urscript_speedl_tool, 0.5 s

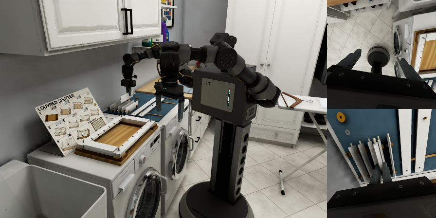R -278 562 1748, -1 100 0, 93 1 -38, 8. L 24 357 872, 0 100 0, -72 0 69, 110. Base. Camera 692, 0 37 93, 100 0 0

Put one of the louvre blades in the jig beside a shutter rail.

speedl(in_tool([0.001, 0.213, -0.001, 0.00, 0.00, 0.00]), a=5) # right
rq_move(255) # right
speedl(in_tool([0.000, 0.000, 0.000, 0.00, 0.00, 0.00]), a=5) # left
rq_move(0) # left
set_base([0.000, 0.000, 0.000])
